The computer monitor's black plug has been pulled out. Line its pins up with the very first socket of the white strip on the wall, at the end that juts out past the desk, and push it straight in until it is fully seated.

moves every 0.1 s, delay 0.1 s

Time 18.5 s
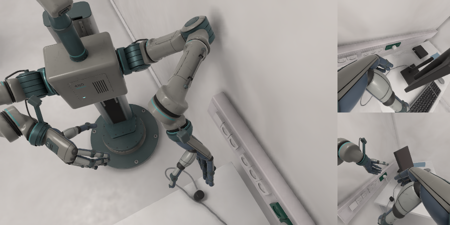C565 R452650297577555531547483413093t515490622i521603619m504605623r487605619l472601598e322653322 L517651270479558421409459494093t515510622i521397619m504395623r487394619l472398598e527638385

hold
R500498500 L500498500
R500492500e500492500 L500492500e500492500
R500484500e500483500 L500484500e500483500
R500477501e500478500 L500477500e500478500
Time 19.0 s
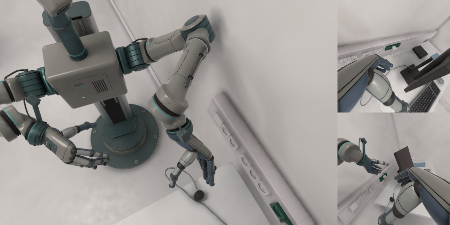C565 R452647297577555531547484413093t515490622i521603619m504605623r487605619l472601598e322652322 L517648270479558421409459494093t515510622i521397619m504395623r487394619l472398598e527636385

R500473501e501477500 L500473501e498477499
R500476500e501479500 L500476500e499479500
R500481499e500481500 L500481500e500480500
R500482499e500481500 L500482500e500481500
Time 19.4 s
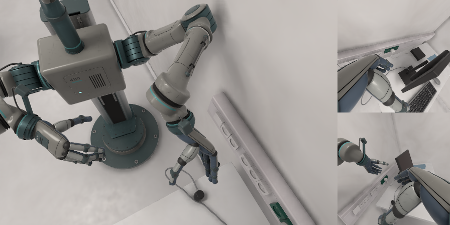C565 R452637297577555531547483413093t515490622i521603619m504605623r487605619l472601598e322642322 L517637270479558421409459494093t515510622i521397619m504395623r487394619l472398598e526626385

R500480500e500480500 L500480500e500480500
R500480501e500480500 L500480500e500480500
R500481500e500480500 L500481500e500480500
R500485500e499482500 L500485500e502482500
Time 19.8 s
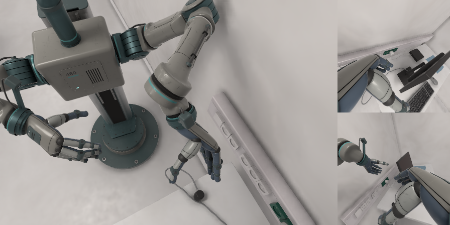C565 R452628297577555531547483413093t515490622i521603619m504605623r487605619l472601598e322634322 L517629270479558421409459494093t515510622i521397619m504395623r487394619l472398598e526618385

R500492500e499488500 L500492500e502488500
hold
hold
hold
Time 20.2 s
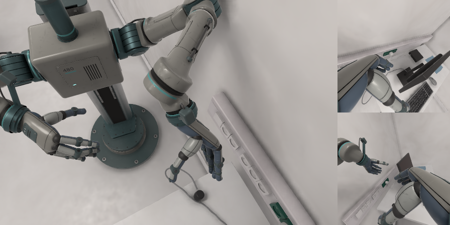C565 R452625297577555531547484413093t515490622i521603619m504605623r487605619l472601598e322628322 L517626270479558421409459494093t515510622i521397619m504395623r487394619l472398598e527613385

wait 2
R500500500
Li501500500r500511503l500503501
Li502500500m501500500r500534501l501519506
Li502500500m502500500r502561482l505547501
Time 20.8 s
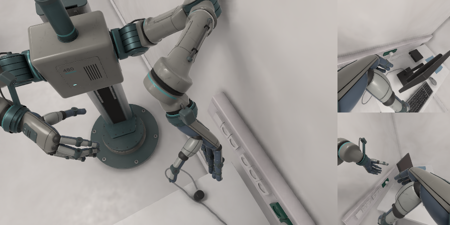C565 R452625297577555531547483413093t515490622i521603619m504605623r487605619l472601598e322628322 L517626270479558421409459494093t515510622i521397619m504395623r487397620l472399599e527613385

Lm502500500r504559460l509560479
Lr504534464l508546470
Lr502511477l506520476
Lr500502492l502505490
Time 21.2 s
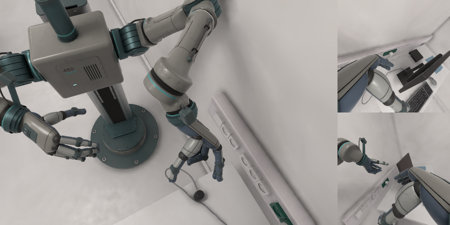C565 R452625297577555531547483413093t515490622i521603619m504605623r487605619l472601598e322628322 L517626270479558421409459494093t515510622i523397619m506395623r491466589l479462585e527613385

Lt500498500i500502501m500502500r501502494l502502493
L498506496502501498500t500495500i500504501m500505500r500501496
L497515491504503495500t500495500m500505500
L495525486507506492500t500495500m500505500
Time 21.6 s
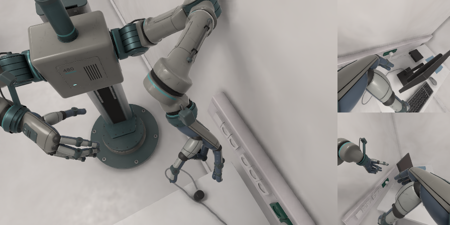C565 R452625297577555531547483413093t515490622i521603619m504605623r487605619l472601598e322628322 L516627269479559422409460494093t515508622i523399620m506397623r491468579l481468572e527612385

L494533483509508490500t500495500m500505500
L495537483510509489500t500499500i500505502m500501500
L496536486509510488500t500497500m500503500
L498535490508510488500
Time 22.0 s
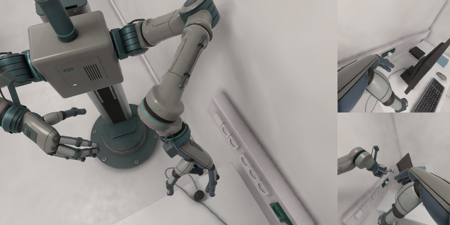C565 R452625297577555531547484413093t515490622i521603619m504605623r487605619l472601598e322628322 L514641263481571433403474500085t515502622i523402621m506403623r491468578l481468571e524612378

L500534494508510488500
L502533497508510487500
L503531498506510487500
L503530501506510487500
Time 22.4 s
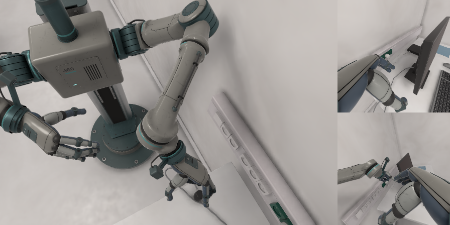C565 R452625297577555531547483413093t515490622i521603619m504605623r487605619l472601598e322628322 L514656260486582445401493514080t515500622i523406622m506405623r491468578l481468571e523614373

L504530503507510487500
L504527504506510487500
L504527505506510487500
L505525506506510487500
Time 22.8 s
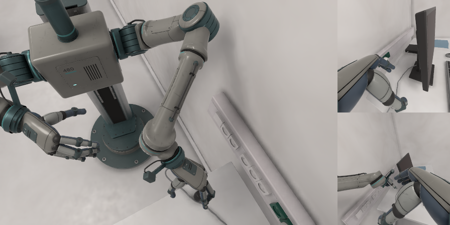C565 R452625297577555531547483413093t515490622i521603619m504605623r487605619l472601598e322628322 L516670261495589454405510529080t515500622i523406622m506405623r491468578l481468571e524615372

L505524506506510487500
L504523506506511487500
L504523506506511487500
L504521506506510487500
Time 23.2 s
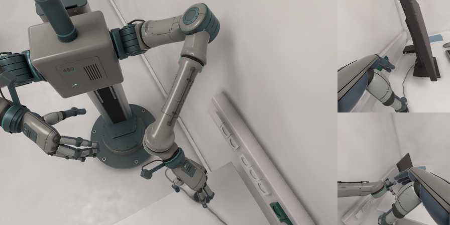C565 R452625297577555531547483413093t515490622i521603619m504605623r487605619l472602598e322628322 L518681264507592462415526546080t515500622i523406622m506405623r491468578l481468571e524616371

L504521506507510487500
L503519506506510487500e501502497
L503519506506511487500
L503519506507511487500
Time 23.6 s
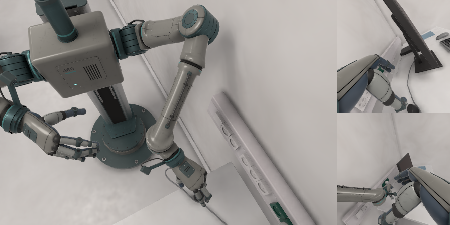C565 R452625297577555531547483413093t515490622i521603619m504605623r487605619l472601598e322628322 L520689267520592468430537561080t515500622i523406622m506405623r491468578l481468571e524616370

L502517505507510488500
L501516504506510488500
L501516504506511487500
L500515504507511488500
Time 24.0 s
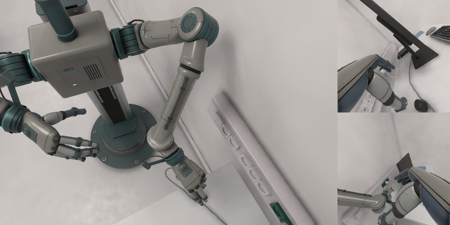C565 R452625297577555531547484413093t515490622i521603619m504605623r487605619l472601598e322628322 L522697269534590472449542575080t515500622i523406622m506405623r491468578l481468571e523616368

L500515504507511488500
L500514503507511488500
L499514503507511488500
L499514503507511488500
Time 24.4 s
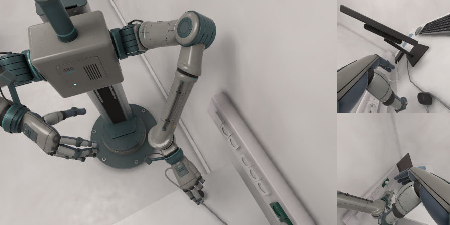C565 R452625297577555531547483413093t515490622i521603619m504605623r487605619l472601598e322628322 L522704271546585474472541587080t515500622i523406622m506405623r491468578l481468571e520615365

L499513502507511488500e497502493
L499512501506511488500
L499513502507512488500
L498512502507512489500
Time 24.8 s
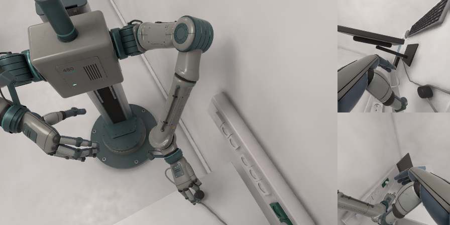C565 R452625297577555531547483413093t515490622i521603619m504605623r487605619l472601598e322628322 L522709272557578473495536593080t515500622i523406622m506405623r491468578l481468571e518616361

L498512501507512489500
L498511501507511488500
L498511501507511488500
L498511500507512489500
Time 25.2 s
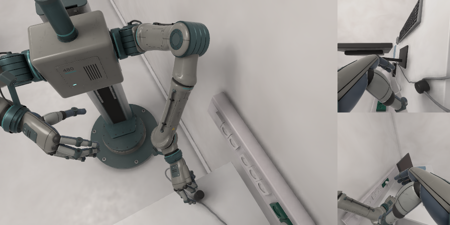C565 R452625297577555531547483413093t515490622i521603619m504605623r487605619l472601598e322628322 L522714272565569470517525595080t515500622i523406622m506405623r491468578l481468571e515616358

L498511500507512489500
L498511501506512488500
L497511501506512488500e495504492
L498509500506509491500
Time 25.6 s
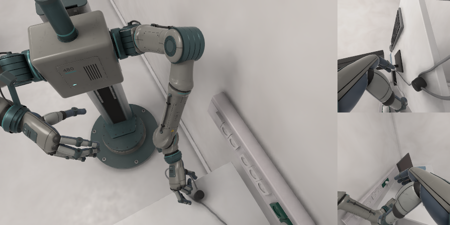C565 R452625297577555531547483413093t515490622i521603619m504605623r487605619l472601598e322628322 L521719272571560463538511592080t515500622i523406622m506405623r491468578l481468571e512616354

L499506500504506494500
L499503500502504496500
hold
hold
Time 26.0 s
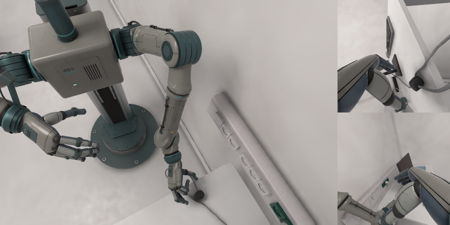C565 R452625297577555531547483413093t515490622i521603619m504605623r487605619l472601598e322628322 L520722272573554459549500587080t515500622i523406622m506405623r491468578l481468571e510617351

L508513501497500503500t500498500i500502501m500502500
L515525500494499506500t500496500i500505501m500505500
L517527498495499506500t500496500
L515523495497500503500t500496500i500505501m500505500
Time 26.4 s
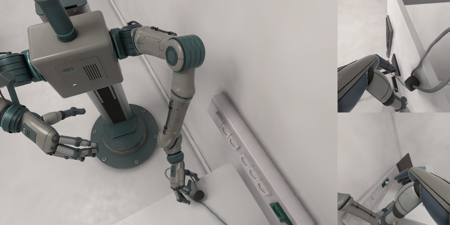C565 R452625297578555531547483413093t515490622i521603619m504605623r487605619l472601598e322628322 L523727272571556457548506588076t515498622i523408622m506407623r491468578l481468571e515623351

L512518494498500501500t500496500i500505500m500505500
L510515494m500505500e507517497
L507511495t500497500i500504500m500505500e506513499
L506508497t500497500i500506500m500505500e503508499
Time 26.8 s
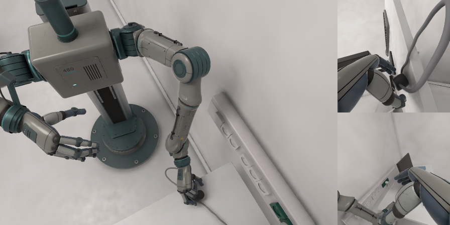C565 R452625297577555531547483413093t515490622i521603619m504605623r487605619l472601598e322628322 L529736270570556456547510588064t515493622i523414623m506413623r491468578l481468571e519632349

L503504498t500497500i500506500m500505500
Lt500496500i500505500m500505500
Lt500496500i501505500m500505500
Lt500496500i501505500m500505500
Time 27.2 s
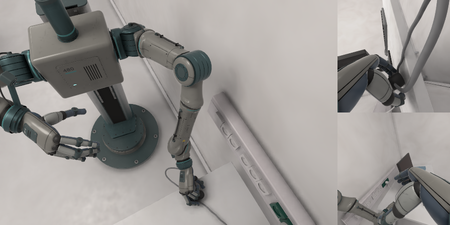C565 R452625297577555531547483413093t515490622i521603619m504605623r487605619l472601598e322628322 L530738269570556456547510588054t515489622i523421623m506420623r491468578l481468571e519634348

Lt500496500i500505500m500505500
Lt500496500i500505500m500505500
Lt500496500i500505500m500505500
Lt500496500i500505500m500505500
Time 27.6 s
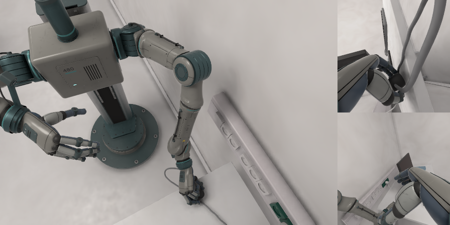C565 R452625297577555531547484413093t515490622i521603619m504605623r487605619l472601598e322628322 L530738269570556456547510588043t515484622i524426623m506426623r491468578l481468571e519634348

Lt499496500i500506500m500505500
Lt499500500i500506500m500505500
Li500502500m501505500
Lm501505500
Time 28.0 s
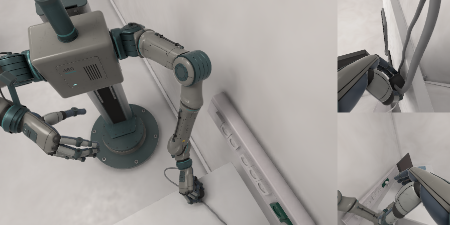C565 R452625297577555531547484413093t515490622i521603619m504605623r487605619l472601598e322628322 L530738269570556456547510588036t515483622i524430623m506433623r491468578l481468571e519634348

Lm500505500
Lt501491499i499507499m500503499
Lt502478495i498513497m499508496r500501496l501500497
Lt503468490i498518496m499514493l502501496
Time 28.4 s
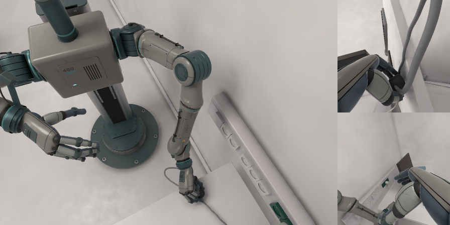C565 R452625297577555531547483413093t515490622i521603619m504605623r487605619l472601598e322628322 L530738269570556456547510588035t515484622i524432623m506436624r491468578l481468571e519634348

Lt503466489i498519495m499515493r500501496
Lr500501496l502500496
Li497520495m499515493r500501496l502500496
Lt504467488m499516493r500501496l501500496
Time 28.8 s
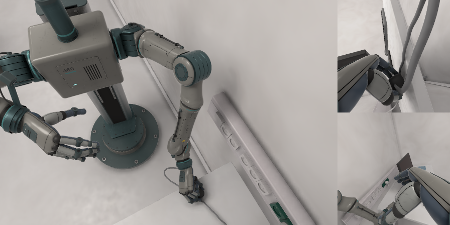C565 R452625297577555531547483413093t515490622i521603619m504605623r487605619l472601598e322628322 L530738269570556456547510588031t514481622i525433623m506436623r491470574l482469566e519634348

L500499501501501500500t504466488i496520495r500501496l501500496
L502495504503503498500
L504490509506504496500i497521494m500517493r500501496l501500496
L505485513510507494500
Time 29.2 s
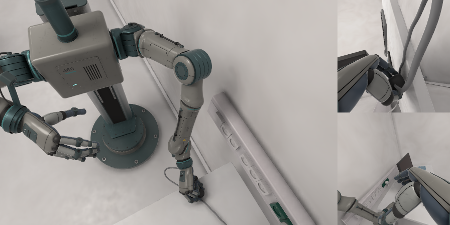C565 R452625297577555531547484413093t515490622i521603619m504605623r487605619l472602598e322628322 L531737269569556455549508587031t513481622i524433623m505436623r492471570l483469561e519633349

L505483515512509493500t505466488r500500496l500500497
L506485516514509492500
L507488516514509492500r500500496
L506490514514509493500
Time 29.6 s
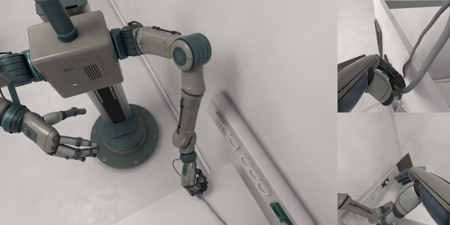C565 R452625297577555531547483413093t515490622i521603619m504605623r487605619l472601598e322628322 L533731276570556456559488579031t513481622i526434623m506437623r492471566l483469557e517622354

L506492512514509493500
L506494511514509492500
L506496510514509492500
L506497509514508492500
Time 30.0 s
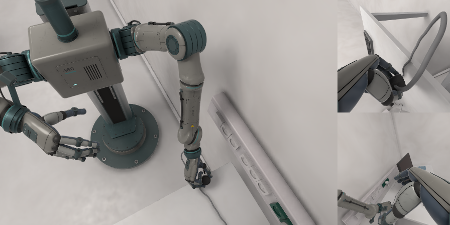C565 R452625297577555531547483413093t515490622i521603619m504605623r487605619l472602598e322628322 L536727281571556457567465565031t513481622i526434623m506437623r492472564l483469556e513614357

L506499508514509492500
L504499507514509493500
L504499508514509493500
L504499509514509492500
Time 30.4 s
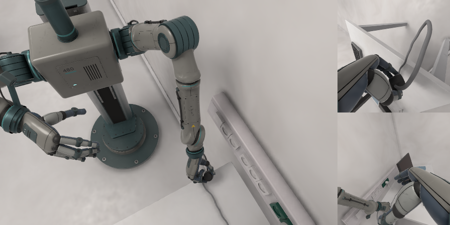C565 R452625297577555531547484413093t515490622i521603619m504605623r487605619l472601598e322628322 L538727285572556459570445546031t513481622i526434623m506437623r492472564l483469556e507610356

L503499509513509492500
L502498510513508492500
L502497512514508492500
L501496514514509492500
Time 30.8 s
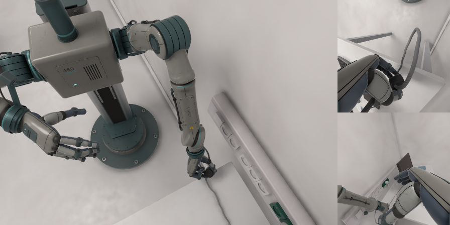C565 R452625297577555531547484413093t515490622i521603619m504605623r487605619l472601598e322628322 L540726289573555460566429523031t513481622i526434623m506437623r492472564l483469556e502608353

L500495516514509493500
L498493519514509493500
L498491521514508492500
L497489524514508492500
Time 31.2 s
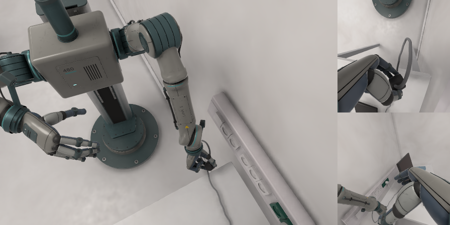C565 R452625297577555531547484413093t515490622i521603619m504605623r487605619l472602598e322628322 L540724296574554460558419498031t513481622i526434623m506437623r492472564l483469556e496605353

L496487527514508492500
L496486529513508492500e474489504
L496485531514509492500
L494483533514509492500
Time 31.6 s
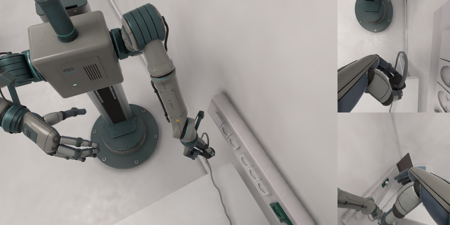C565 R452625297577555531547484413093t515490622i521603619m504605623r487605619l472601598e322628322 L539719308576553461545415474031t513481622i526434623m506437623r492472564l483469556e485600355

L494482535514508492500
L494482536514508492500
L494482536514508493500
L500488528510505495500
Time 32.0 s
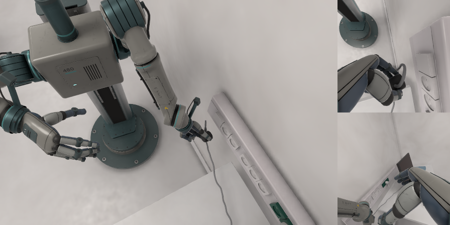C565 R452625297577555531547484413093t515490622i521603619m504605623r487605619l472601598e322628322 L537711324577551461529418451031t513481622i526434623m506437623r492472564l483469556e474595361

L507494518505502497500
L507497509
hold
hold
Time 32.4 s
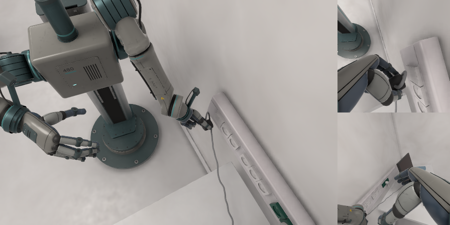C565 R452625297577555531547484413093t515490622i521603619m504605623r487605619l472601598e322628322 L538707332577551461522422442031t512481622i526434623m506437623r492472564l483469556e470593364

L499500500
hold
hold
L499498499504501499500
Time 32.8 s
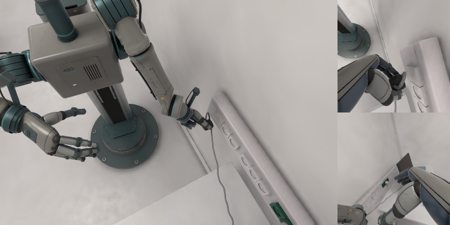C565 R452625297577555531547483413093t515490622i521603619m504605623r487605619l472601598e322628322 L538707332577551461522422442031t512481622i526434623m506437623r492472564l483469556e470593364

L497496497509502499500
L496494494513502500500
L496492493515503500500
L495492492517504499500
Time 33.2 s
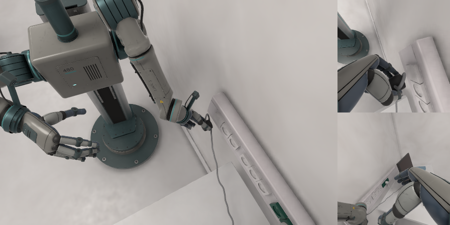C565 R452625297577555531547483413093t515490622i521603619m504605623r487605619l472601598e322628322 L537706331577554466520429432031t512481622i526434623m506437623r492472564l483469556e472593364

L495493492517503499500
L495493492517503499500
L495493493516504499500
L496494494513503499500
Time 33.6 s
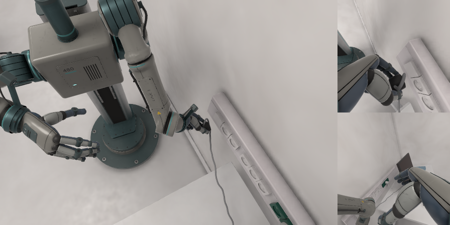C565 R452625297577555531547483413093t515490622i521603619m504605623r487605619l472601598e322628322 L535703328576560476514449415031t512481622i526434623m506437623r492472564l483469556e474595360

L497496496509501499500
hold
hold
hold
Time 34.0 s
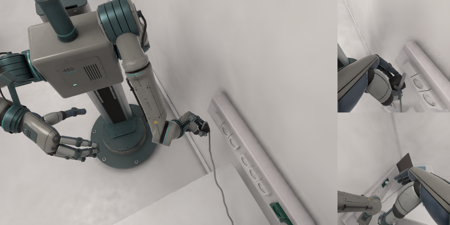C565 R452625297577555531547484413093t515490622i521603619m504605623r487605619l472601598e322628322 L534701326576562483511461408031t512481622i526434623m506437623r492472564l483469556e473597357

L500500501500501500500
hold
L500499500
Lt507465488l501500501
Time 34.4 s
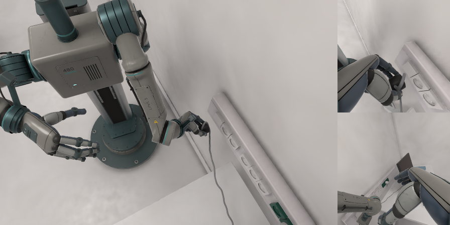C565 R452625297577555531547484413093t515490622i521603619m504605623r487605619l472601598e322628322 L534701327576562482510461408031t512481622i526434623m506437623r492472564l483469556e473597357

hold
hold
hold
hold
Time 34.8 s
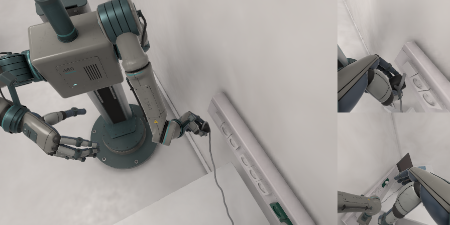C565 R452625297577555531547484413093t515490622i521603619m504605623r487605619l472601598e322628322 L534701326576562482510461408031t513481622i526434623m506437623r492472564l483469556e473597357

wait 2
L500500500503502501500
L500500501506505502500
L501500501508508503500e501501499
L501500501510510504500
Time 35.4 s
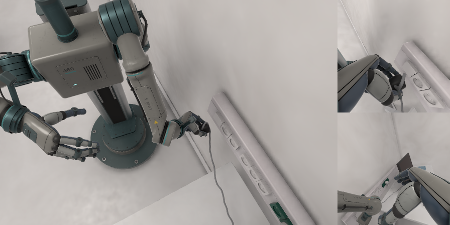C565 R452625297577555531547484413093t515490622i521603619m504605623r487605619l472601598e322628322 L534701327575564482507465406031t513481622i526434623m506437623r492472564l483469556e474597357

L501500501511511505500
L501501501511511505500
L501501501511511505500
L501500500512511504500
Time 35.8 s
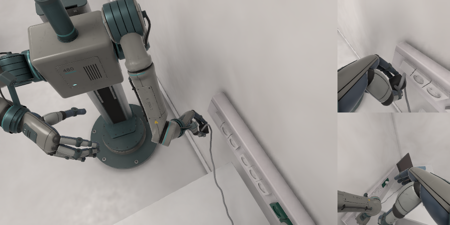C565 R452625297577555531547483413093t515490622i521603619m504605623r487605619l472601598e322628322 L534702327567572481493481402031t513481622i526434623m506437623r492472564l483469556e476597357

L501500500512511504500
L501500500511511505500
L501501501511511505500
L501501501511511504500
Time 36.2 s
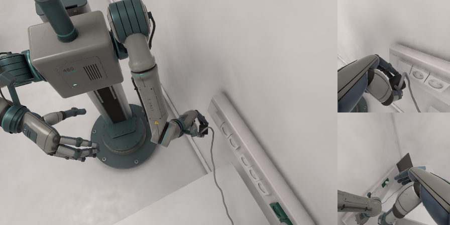C565 R452625297577555531547484413093t515490622i521603619m504605623r487605619l472601598e322628322 L534702327559579484477498403031t513481622i526434623m506437623r492472564l483469556e479597357

L501500501509509503500
L500500500505505502500
L500500500502503501500
L500500500501501501500
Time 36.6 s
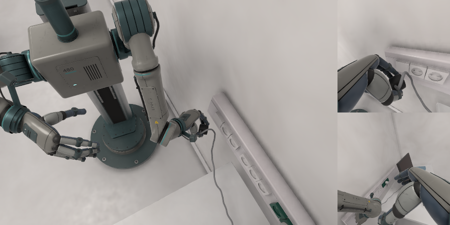C565 R452625297577555531547484413093t515490622i521603619m504605623r487605619l472601598e322628322 L535703327553584487464509407031t513481622i526434623m506437623r492472564l483469556e481598358

hold
hold
L499501501501496498500
L498502503503492497500
